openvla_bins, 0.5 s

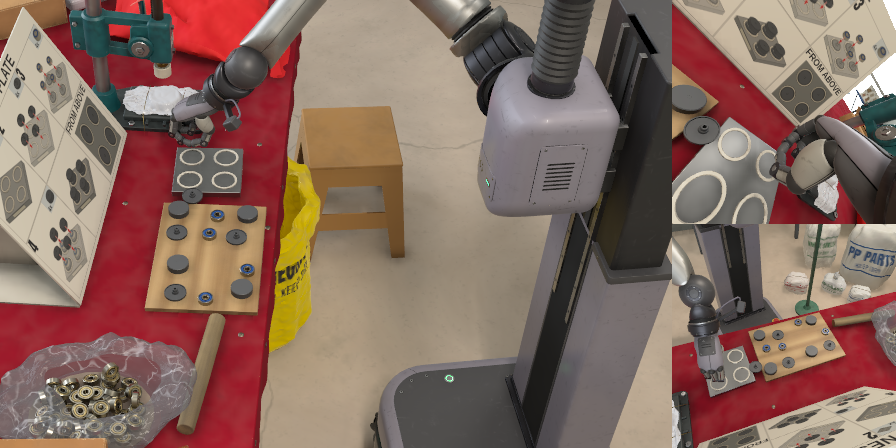R -252 -136 1950, -5 72 69, -98 -16 10, 0, tips 14 33 90, 16 42 91, 5 37 59, -8 34 53. Base. Camera 1322, 4 -72 -70

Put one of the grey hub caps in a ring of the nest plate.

133 174 94 129 107 108 78 127 111 130 125 149 129 128 127 131 128 128 131 128 128 128
